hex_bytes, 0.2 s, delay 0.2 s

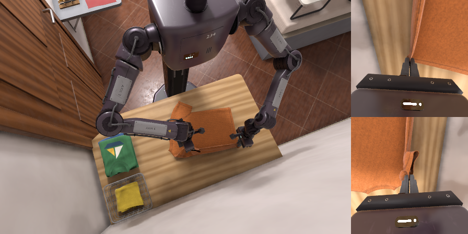R 78 1044 102, 15 92 -36, 34 -39 -86, 2. L 389 1106 136, -1 95 -30, -18 29 94, 2. Base. Camera 1159, 1 96 26, 100 -1 0

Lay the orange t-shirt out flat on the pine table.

82E70680B8037F282FFF97FC8478098097FB80FFF0800800800
